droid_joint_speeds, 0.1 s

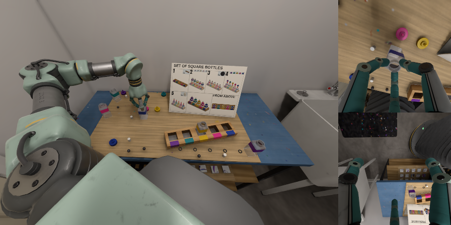R joints -7 112 22 117 -101 112 87, 335 -419 279, 0 0 -100, 0 100 0, 142, tips 0 -82 147, 71 41 147, -71 41 147. L joints 99 76 -101 112 -122 105 -6, 401 427 109, 0 0 -100, 99 -15 0, 25, tips 0 20 146, 19 -10 146, -17 -10 146. Torso joints 344. Base. Head 32 47. Camera 91 43 559, 57 37 -73, 54 -84 0

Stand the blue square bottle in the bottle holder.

[0.00, 0.00, 0.00, 0.00, 0.00, 0.00, 0.00, 0.00, 0.000, 0.000, 0.000, 0.000, 0.000, 0.000, 0.000, 0.000, 0.000, 0.00, 0.00, 0.00, 0.00, 0.00, 0.00, 0.00, 0.93, 0.000, 0.000, 0.000, 0.000, 0.000, 0.000, -0.013, -0.001, 0.015, 0.000, 0.000, 0.000, 0.00, 0.00, 0.00]
